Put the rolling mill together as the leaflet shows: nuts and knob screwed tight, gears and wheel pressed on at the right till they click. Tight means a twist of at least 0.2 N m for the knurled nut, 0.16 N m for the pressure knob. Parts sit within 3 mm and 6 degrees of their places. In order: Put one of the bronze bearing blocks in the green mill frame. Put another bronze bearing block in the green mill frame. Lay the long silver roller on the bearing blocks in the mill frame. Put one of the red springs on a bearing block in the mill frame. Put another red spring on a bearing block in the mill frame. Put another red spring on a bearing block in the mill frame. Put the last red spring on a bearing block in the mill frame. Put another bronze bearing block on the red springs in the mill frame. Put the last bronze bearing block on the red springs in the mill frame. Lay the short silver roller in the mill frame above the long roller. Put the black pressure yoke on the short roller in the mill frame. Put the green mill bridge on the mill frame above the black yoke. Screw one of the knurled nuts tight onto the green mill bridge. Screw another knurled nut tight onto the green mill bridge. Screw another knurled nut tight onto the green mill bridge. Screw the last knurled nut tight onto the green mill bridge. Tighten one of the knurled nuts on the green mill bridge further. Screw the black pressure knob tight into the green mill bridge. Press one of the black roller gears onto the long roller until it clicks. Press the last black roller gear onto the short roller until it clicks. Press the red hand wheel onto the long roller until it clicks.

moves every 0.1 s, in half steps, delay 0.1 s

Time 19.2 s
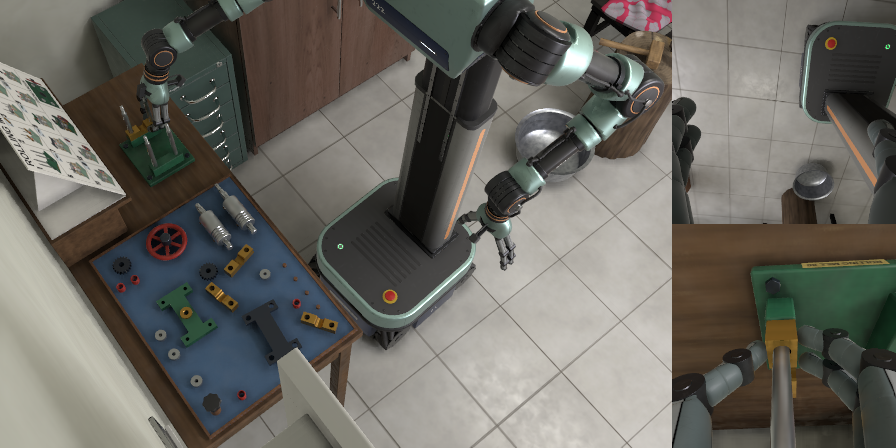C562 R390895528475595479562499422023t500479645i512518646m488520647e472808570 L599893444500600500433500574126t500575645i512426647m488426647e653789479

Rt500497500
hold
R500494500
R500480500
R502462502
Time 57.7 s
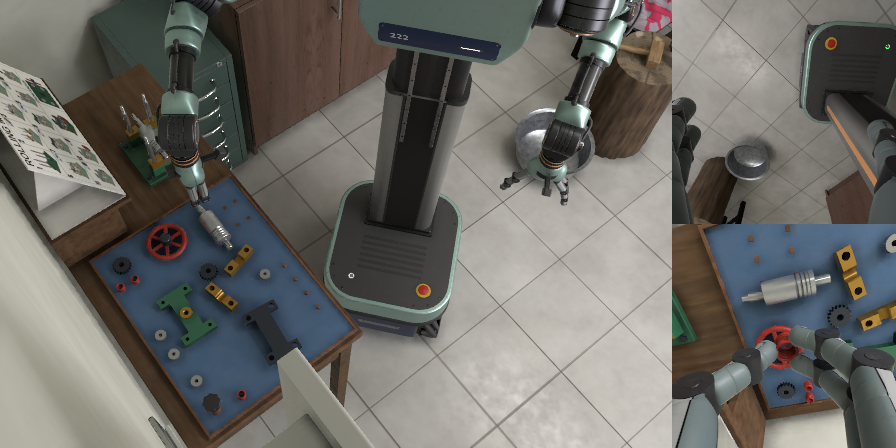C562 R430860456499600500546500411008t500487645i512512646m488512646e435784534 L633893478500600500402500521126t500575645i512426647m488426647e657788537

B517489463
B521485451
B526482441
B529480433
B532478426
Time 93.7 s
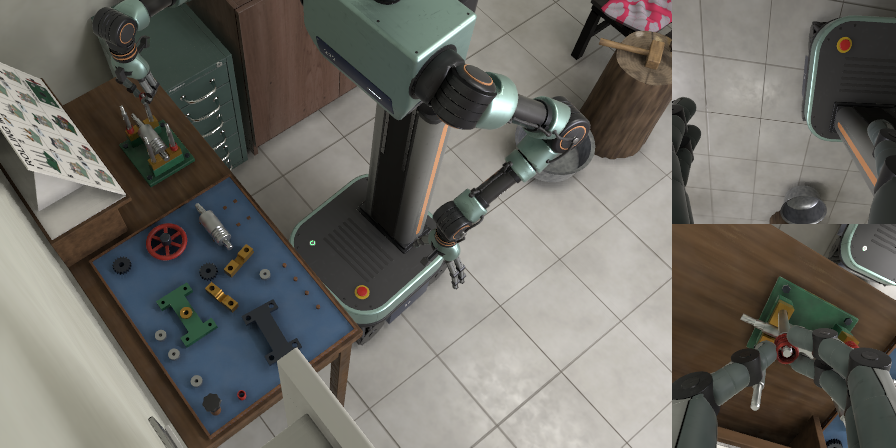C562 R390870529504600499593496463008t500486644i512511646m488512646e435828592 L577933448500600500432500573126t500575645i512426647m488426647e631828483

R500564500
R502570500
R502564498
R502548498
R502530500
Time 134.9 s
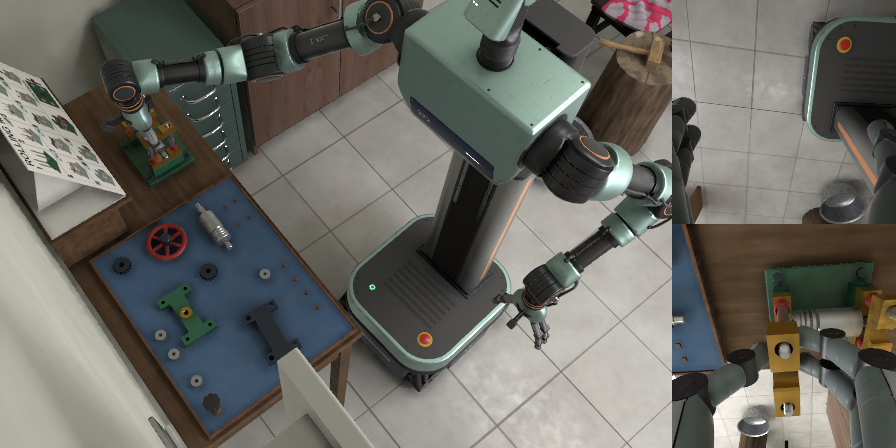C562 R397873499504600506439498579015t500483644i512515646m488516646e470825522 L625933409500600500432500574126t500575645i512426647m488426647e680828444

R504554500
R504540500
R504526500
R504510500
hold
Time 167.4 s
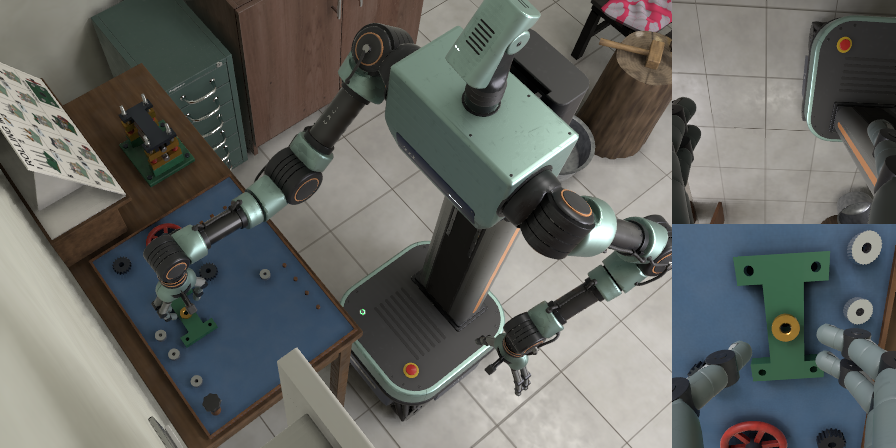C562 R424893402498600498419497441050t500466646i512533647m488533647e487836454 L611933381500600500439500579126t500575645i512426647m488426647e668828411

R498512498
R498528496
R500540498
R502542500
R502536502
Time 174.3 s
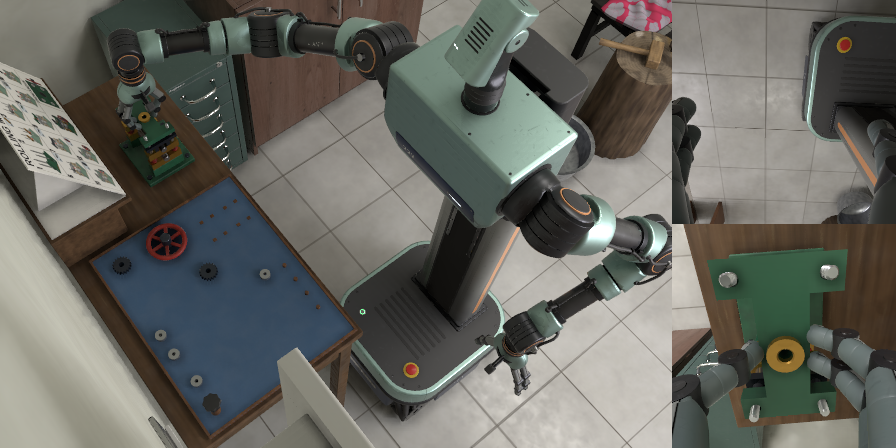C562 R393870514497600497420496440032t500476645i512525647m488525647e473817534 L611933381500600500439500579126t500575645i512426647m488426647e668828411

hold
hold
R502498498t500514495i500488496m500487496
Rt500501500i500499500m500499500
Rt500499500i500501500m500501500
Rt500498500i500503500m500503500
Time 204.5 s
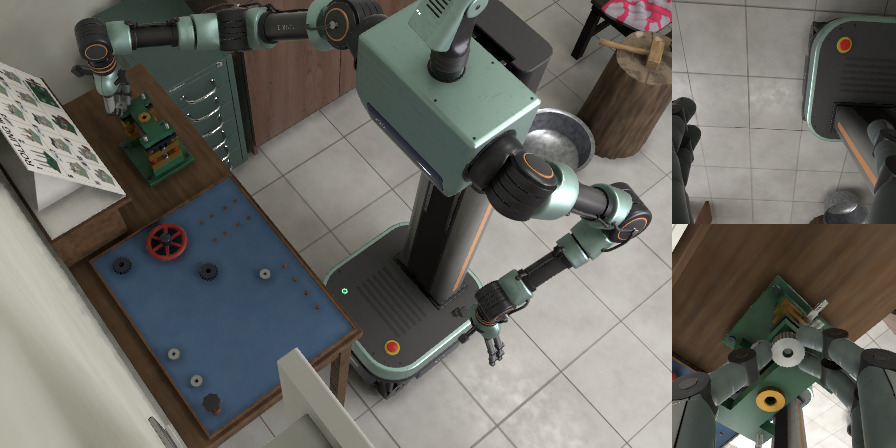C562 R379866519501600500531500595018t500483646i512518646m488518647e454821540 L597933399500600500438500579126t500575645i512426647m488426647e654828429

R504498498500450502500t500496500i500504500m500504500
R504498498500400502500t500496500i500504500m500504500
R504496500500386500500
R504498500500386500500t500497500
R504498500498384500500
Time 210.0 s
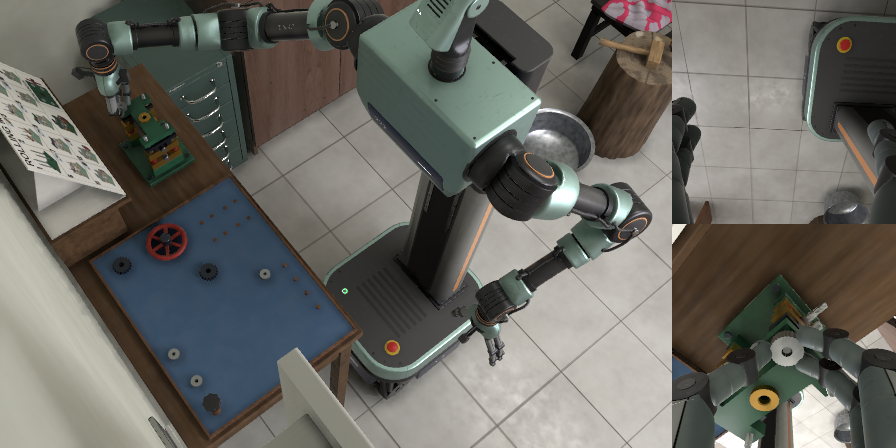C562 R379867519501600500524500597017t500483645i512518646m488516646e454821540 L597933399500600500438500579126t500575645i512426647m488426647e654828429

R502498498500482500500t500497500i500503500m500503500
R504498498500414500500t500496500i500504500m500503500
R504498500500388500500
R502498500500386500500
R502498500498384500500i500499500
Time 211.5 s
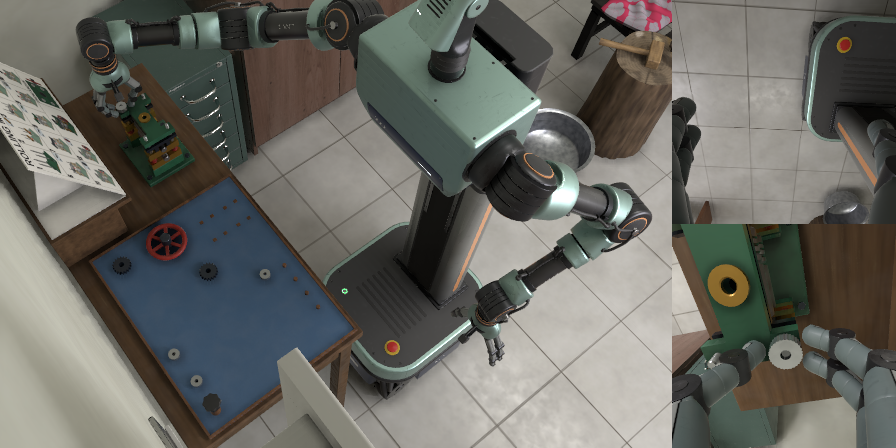C562 R379867520501600500419501442028t500477645i512522646m488522647e454821541 L597933399500600500438500579126t500575645i512426647m488426647e654828429

R502496500500384500500
R502498500498384500500
R502498500498384500500
R500496500500386500500
R500498500500386502500
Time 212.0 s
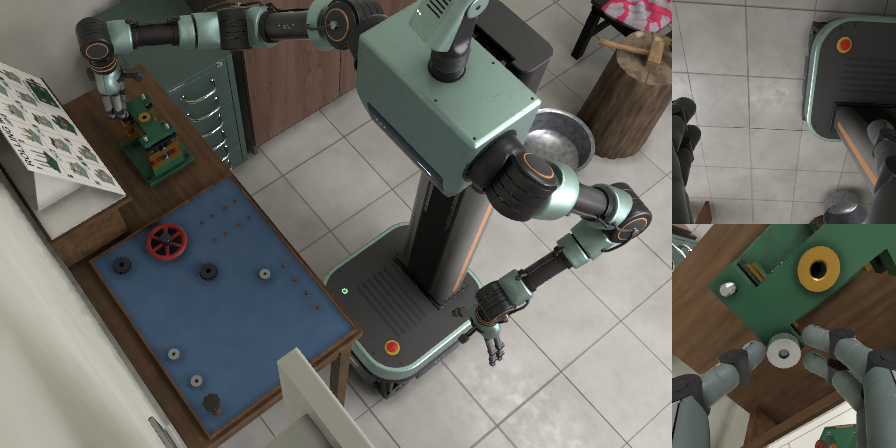C562 R379867520501600500522499403028t500477645i512522646m488523647e454821540 L597933399500600500438500579126t500575645i512426647m488426647e654828429

R502498498500386500500
R502498498500384500500
R500498498498384500500t500505500i500496500m500495500
R502498500498384500500
R502496498500400500500m500495500
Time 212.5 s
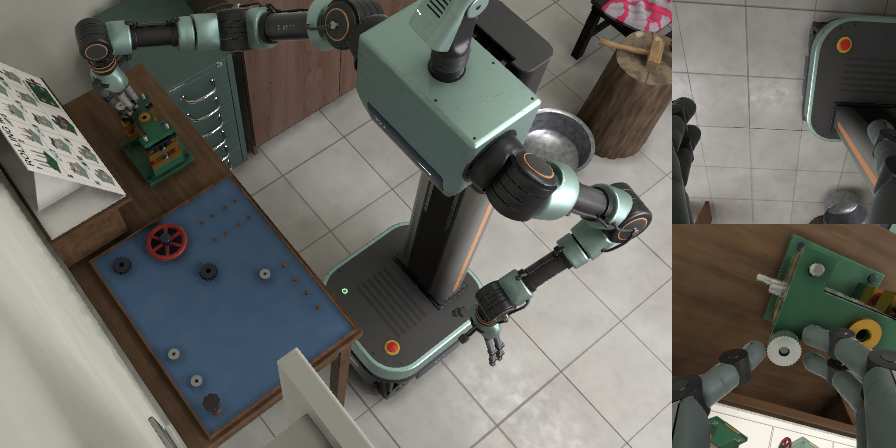C562 R379867520501600500596499471025t500479645i512521646m488521647e454821540 L597933399500600500438500579126t500575645i512426647m488426647e654828429

R502496498500438502500t500501500i500501500m500499500
Rt500505498i500498499m500497498
R504498500500498500500t500509497i500495499m500494498
Ri500494498m500494498
R502496500500514500500t500510496i500493498m500494498
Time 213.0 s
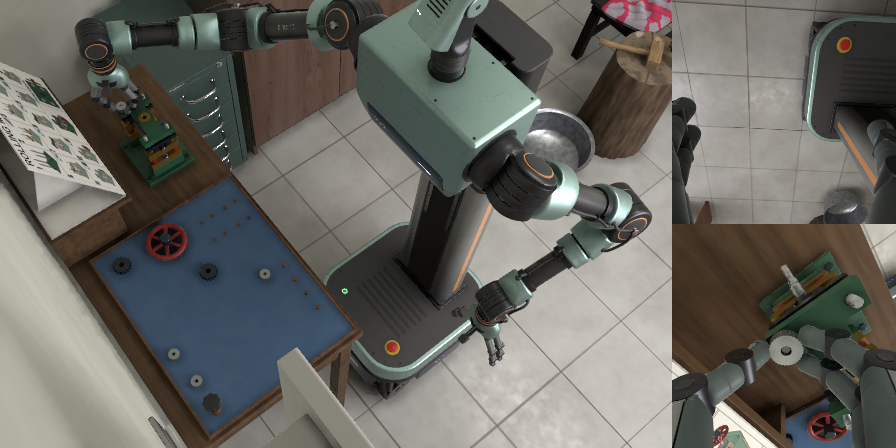C562 R379867520501600500600499509018t500482645i512518646m488516645e454821540 L597933399500600500438500579126t500575645i512426647m488426647e654828429

R504496500500556500500t500511495i500493497m500494498
R504496502502596500500t500511496i500493498
R504496502502612500500t500512496i500492498m500493498
R506496501500618500500i500491498
R506496501500618500500
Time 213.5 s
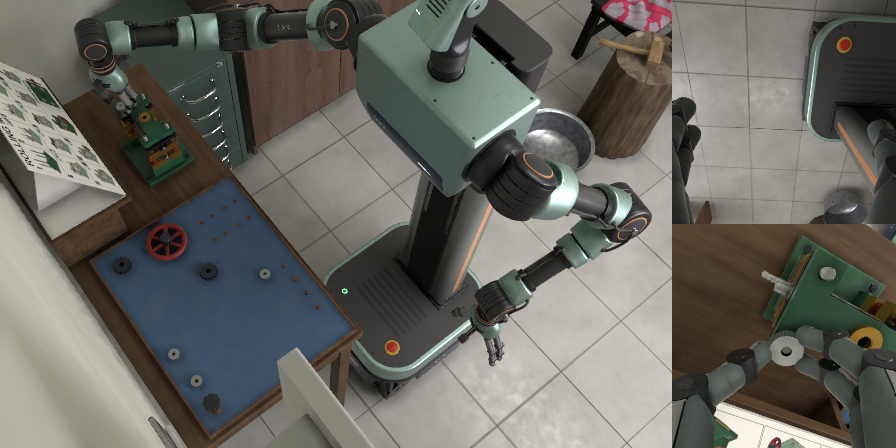C562 R378867520501600500582499443016t500483645i512517646m488515645e454821540 L597933399500600500438500579126t500575645i512426647m488426647e654828429

R506496501500616500500i500493498m500494498
R506496499502616500500t500511496i500494498m500495498
R506498499502616500500t500509496i500495498
R506498497500616500500t500509497m500496499
R506496497500616500500t500508497i500496498m500497499
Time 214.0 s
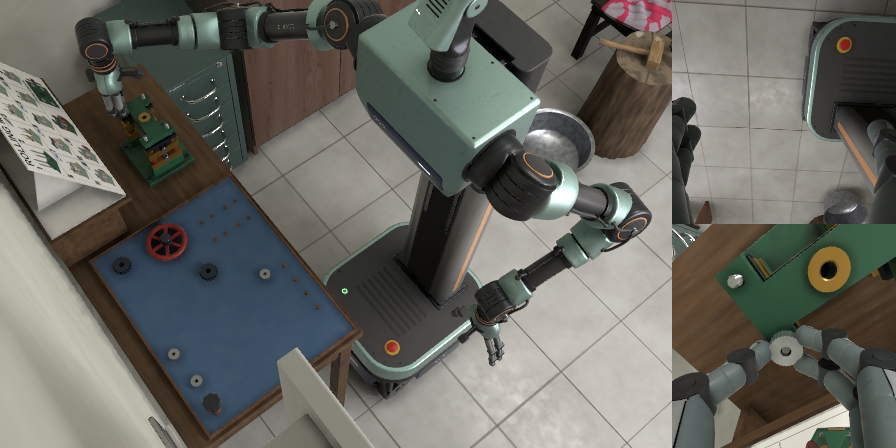C562 R379867520501600500490500401016t500482645i512517646m488515645e454821541 L597933399500600500438500579126t500575645i512426647m488426647e654828429

R506496497500618500500
R507498495500616500500m500496499
R505496494500616500500t500509497i500495499m500495499
R505496494500614500500t500510496i500494498m500494498
R503498494500614500500
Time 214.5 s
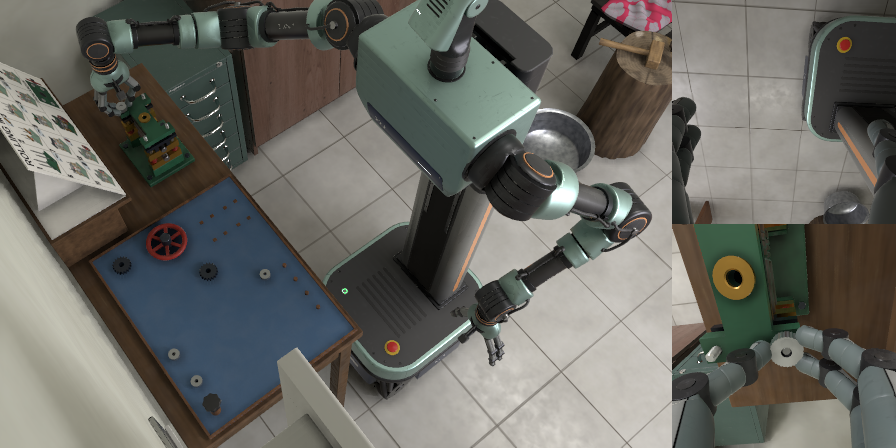C562 R379867520501600500408501462017t500483645i512517646m488516646e455821541 L597933399500600500438500579126t500575645i512426647m488426647e654828429

R501498494500618500500t500514495i500490497m500490497
R498496496502618500500t500521490i500484494m500484494
R498496498502620500500t500524488i500482493m500481492
R498498500500618502500t500525487
R498496500500616502500
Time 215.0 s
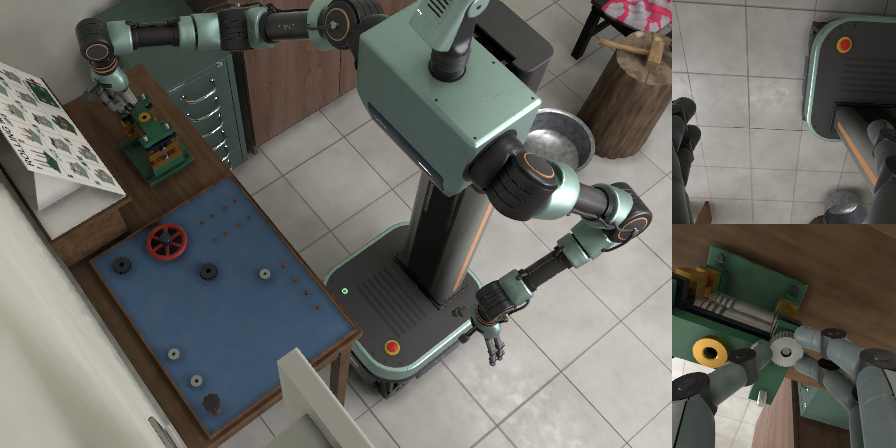C562 R379867520501600500422501563015t500483645i512515645m488514646e454821541 L597933399500600500438500579126t500575645i512426647m488426647e654828429

R500496502502618500500
R500496502502616500500
R502496502502616500500
R502496502500618500500
R504496502500618500500
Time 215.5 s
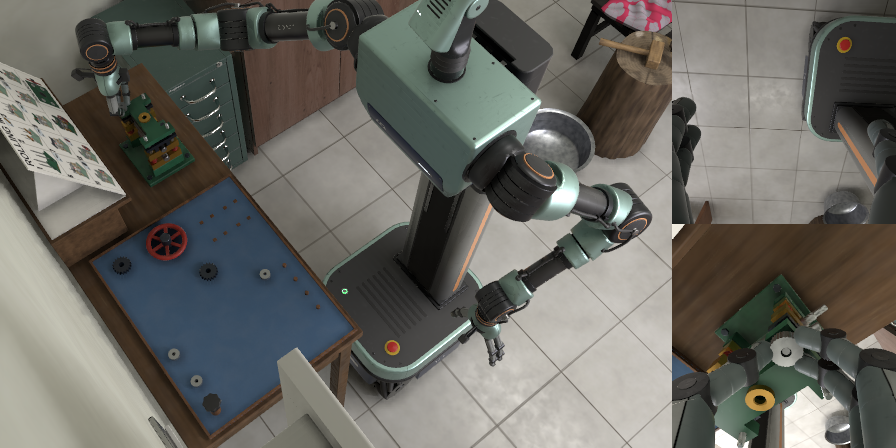C562 R379867520501600500517500599014t500484645i512515645m488515646e454821540 L597933398500600500438500579126t500575645i512426647m488426647e654828429

R506496503502616500500
R506496501502580500500
R506496501502536500500
R508496499500508500500i500487495m500479491
hold
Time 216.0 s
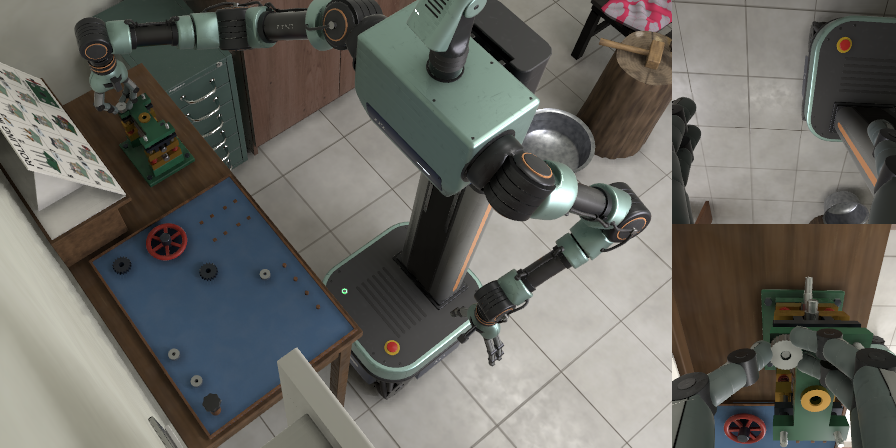C562 R378867520501600500575499566014t500483645i512512645m488516646e454821541 L597933399500600500438500579126t500575645i512426647m488426647e654828429

Rt500522490i500490496m500482493
Rt500510496i500496498m500492497
Rt500499500i500501500m500501500
Rt500498500i500502500m500502500
Rt500498500i500503500m500503500
R506498497t500498500i500503500m500504500
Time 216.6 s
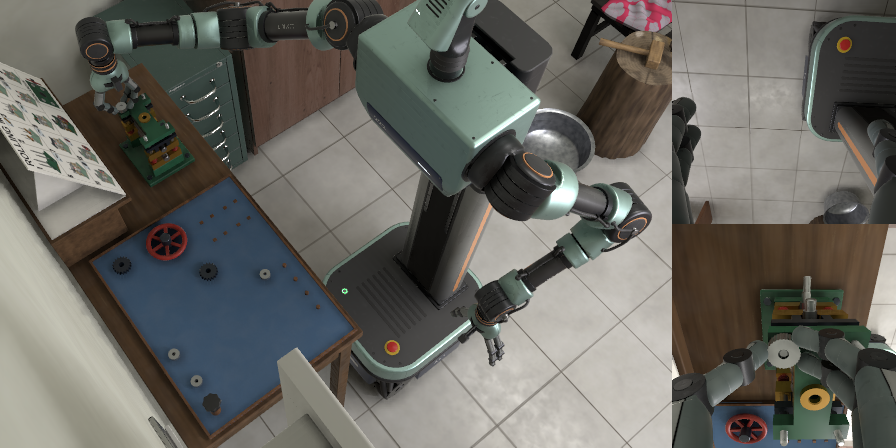C562 R379867520501600500576499565021t500479645i512515645m488518646e454821541 L597933399500600500438500579126t500575645i512426647m488426647e654828429

Rt500499499
Ri500502500
R502498500500496500500
R500496498500464500500
R498496496500424500500
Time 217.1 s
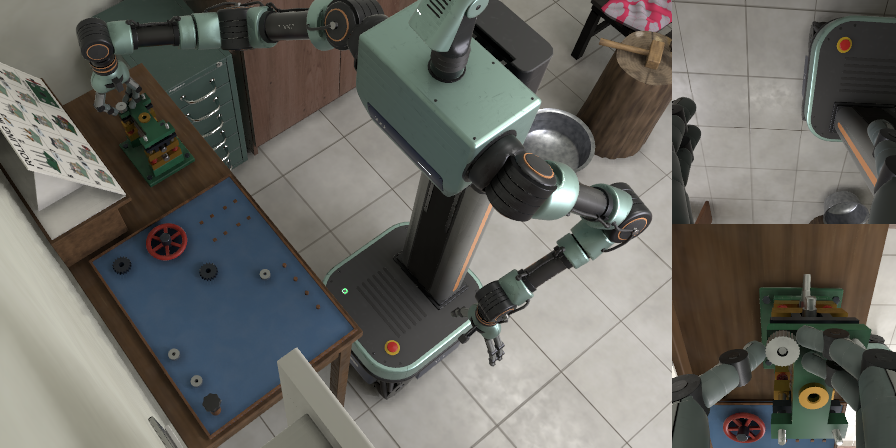C562 R379867520501600500569499573025t500478645i512518645m488521646e454821541 L597933399500600500438500579126t500575645i512426647m488426647e654828429

R500498496498398500500i500501500
R502498498498392500500t500500501i500502501m500498500
R504496500500392502500t500503501i500502501m500496500
R504496500500398502500t500505501
R504498500500428500500m500496500
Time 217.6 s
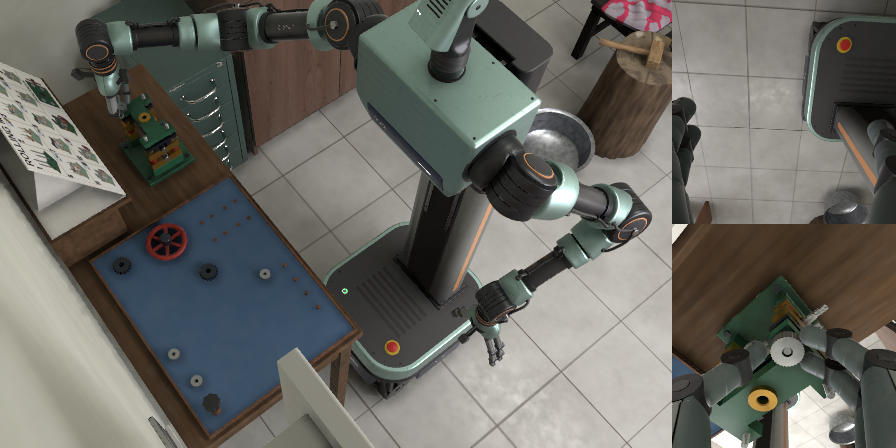C562 R379867520500600500490500599024t500479645i512520646m488519646e454821540 L597933399500600500438500579126t500575645i512426647m488426647e654828429

R502498498t500505500m500496500
R502498498500494500500t500501500m500501500
Rt500507497i500495498m500495498
Rt500515493i500488496m500488495
R500498500500504500500t500520491i500484495m500484494
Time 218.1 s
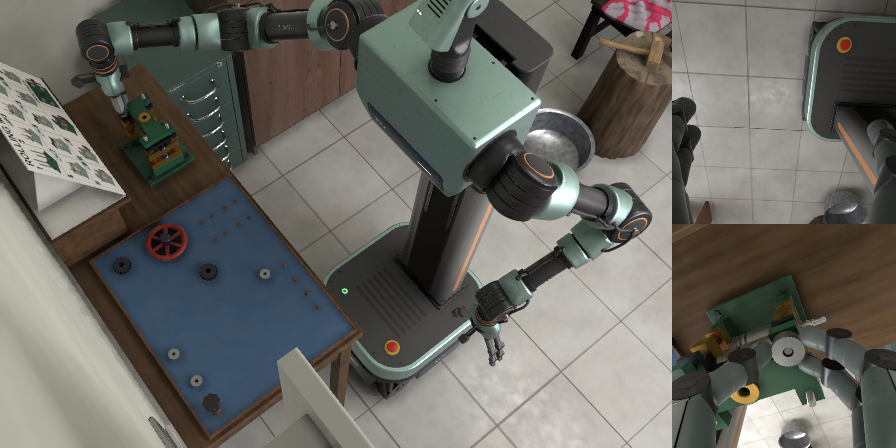C562 R379867519501600500467500595017t500484645i512518646m488517646e454821540 L597933399500600500438500579126t500575645i512426647m488426647e654828429

R500496502500538500500t500517492i500488496m500486495
R502496504500584500500t500518492i500487496m500485495
R501496506500610500500t500517492i500489496m500486495
R504496504502614500500t500520490i500488495m500482493
R508498503502618500500t500523488i500488495m500479491
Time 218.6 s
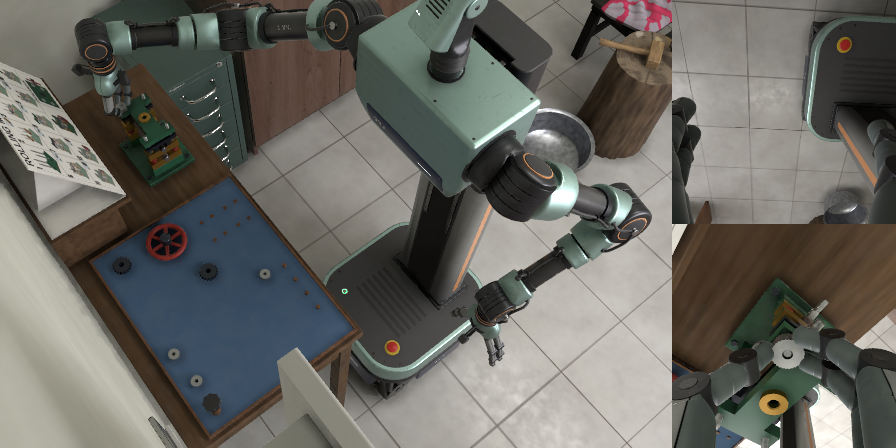C562 R378867520501600500527500596015t500484645i512513645m488518646e454821540 L597933398500600500438500579126t500575645i512426647m488426647e654828429

R512496499500616500500t500524487i500491496m500477490
R514496500500592500500
R515496496500546498500t500524488i500495499m500476490
Rt500524488i500498499m500475489
Ri500499500
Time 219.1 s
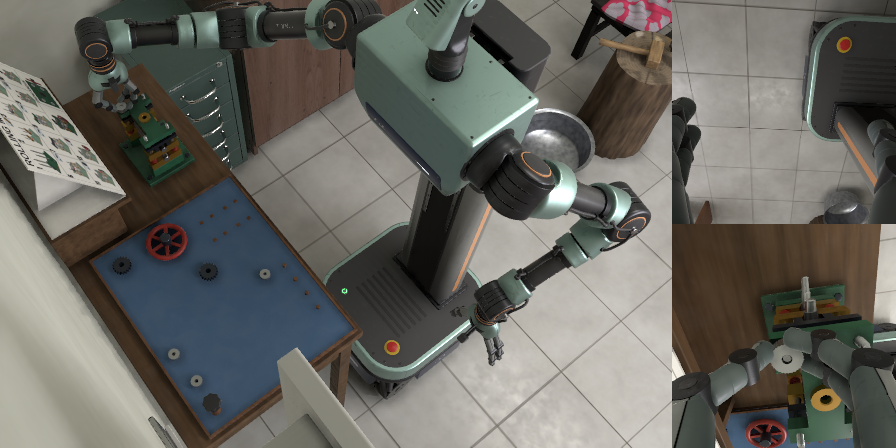C562 R378867521500600500584500554012t500484645i512508643m488519647e454820541 L597933399500600500438500579126t500575645i512426647m488426647e654828429

hold
Rt500512495i500500499m500487496
Rt500501500i500500499m500499500
Rt500499500i500502500m500501500
Rt500498500i500503501m500503500
Rt500498499i500505501m500505500
Rt500496499i500511502m500506500
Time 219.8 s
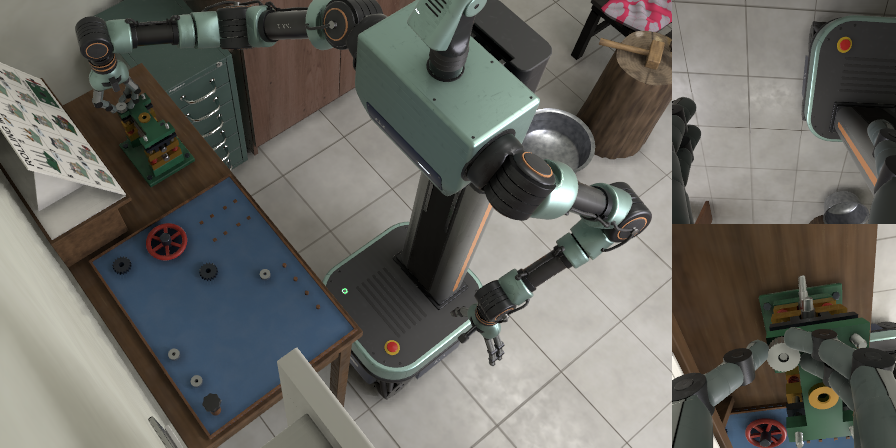C562 R379867521500600501585499553019t500479646i512509643m488521647e455820541 L597933399500600500438500579126t500575645i512426647m488426647e654828429

Rt500496500i500516503m500503500
Rt500496500i500515502
Rt500498501i500508502
Ri500502501
R500488500t500498500i500501500m500502500
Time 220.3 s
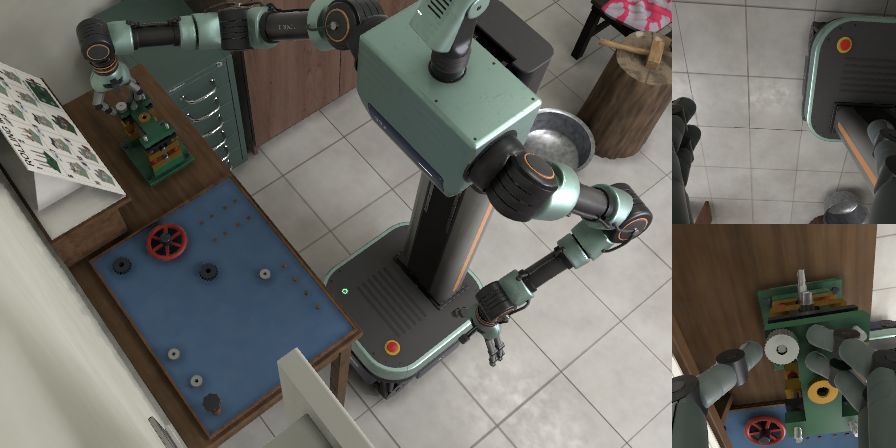C562 R379867520501600500585499553034t500474646i512526647m488524647e455821541 L597933399500600500438500579126t500575645i512426647m488426647e654828429

R502470500i500501500
R509452493500492502500
R518438482500480504500
R532446463499458508500
R549462439499432510500
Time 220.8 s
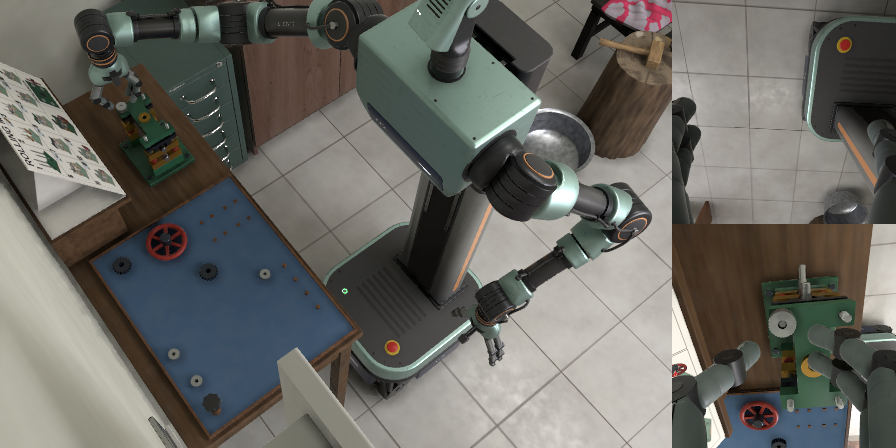C562 R381857517499600500579501562036t500473645i512526647m488526647e454818543 L597933399500600500438500579126t500575645i512426647m488426647e654828429

R559488420501414510500
R556508412503406510500
R551524407503402510500
R547532407505404507500
R543540404509404507500
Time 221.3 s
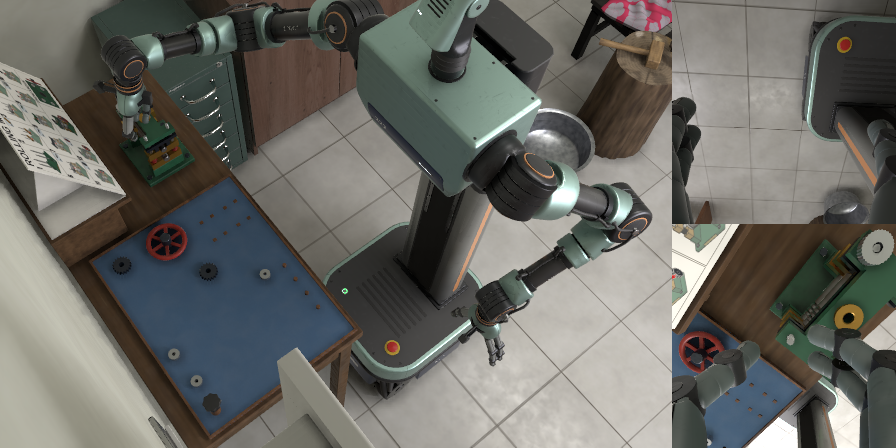C562 R396859493490599497499503600037t500473645i512526647m488526647e460828541 L597933399500600500438500579126t500575645i512426647m488426647e654828429

R537544402509402507500
R533546401510402503500
R529548401512402501500
R526554398512402501500
R521556400510404501500
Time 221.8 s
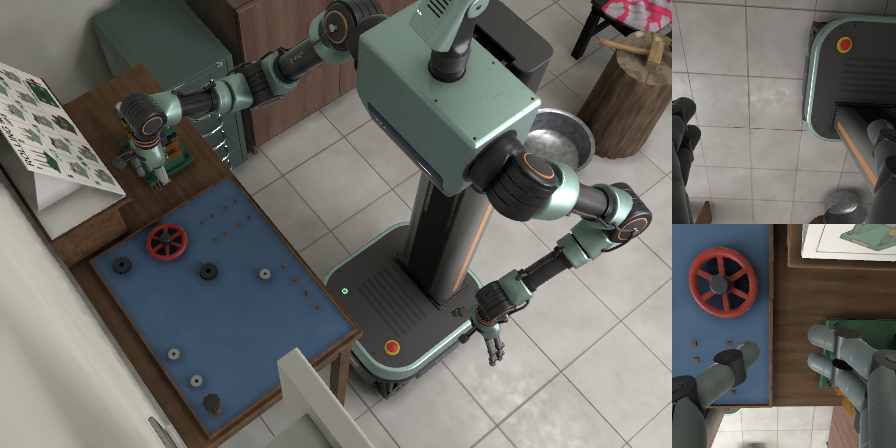C562 R404872466490599497420494560037t500473645i512526647m488526647e468845513 L597933398500600500438500579126t500575645i512426647m488426647e654828429

R515558399510402499500
R509558398510402497500
R505558400509406493500
R501556401507410491500
R497546421505426493500
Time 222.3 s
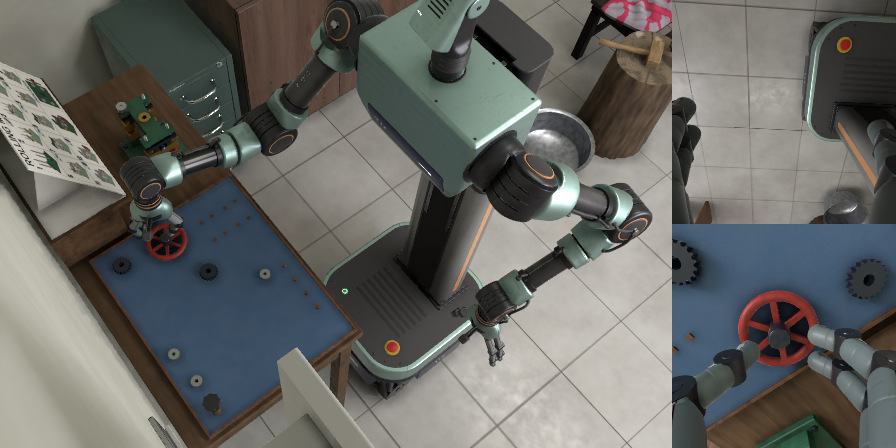C562 R407888439497600499402497478037t500473645i512526647m488526647e472843485 L597933398500600500438500579126t500575645i512426647m488426647e654828429

R496534443503446494500
R497518472500470496500
R499504490498488500500
hold
hold
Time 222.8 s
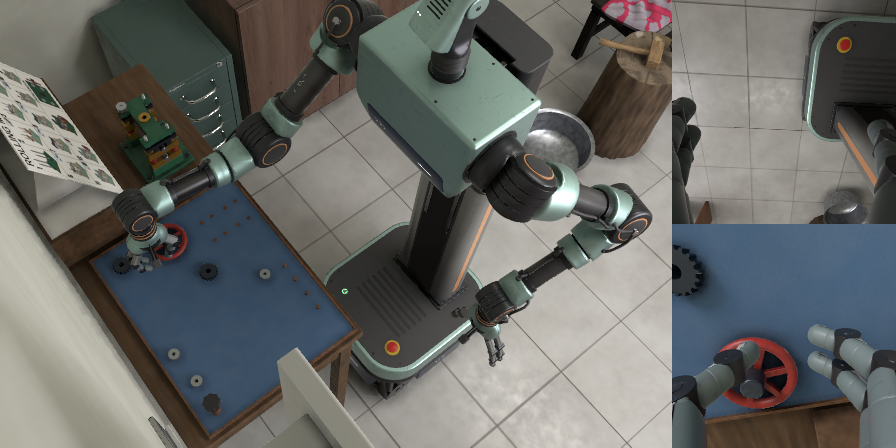C562 R406893430501600500412500452037t500473645i512526647m488526647e470838478 L597933398500600500438500579126t500575645i512426647m488426647e654828429

hold
hold
hold
R498500504
hold
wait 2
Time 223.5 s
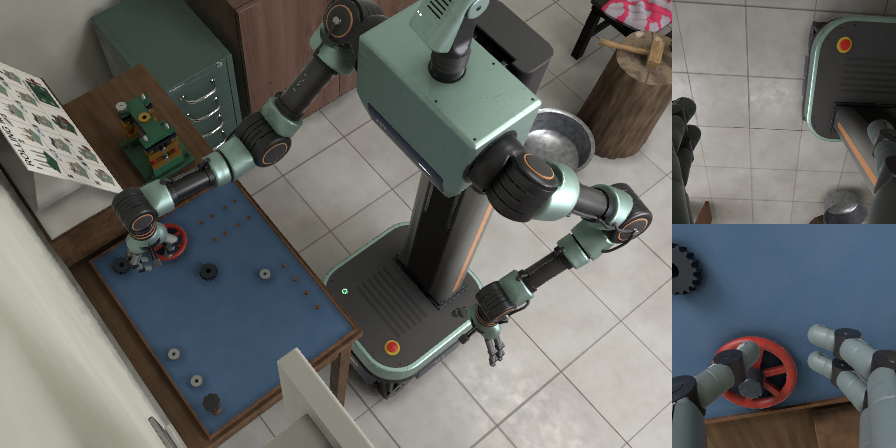C562 R406893431500600500412500453037t500473645i512526647m488526647e470838478 L597933398500600500438500579126t500575645i512426647m488426647e654828429

B500500502
B501500512
B503500527
B505499543
R500500500 B507499557
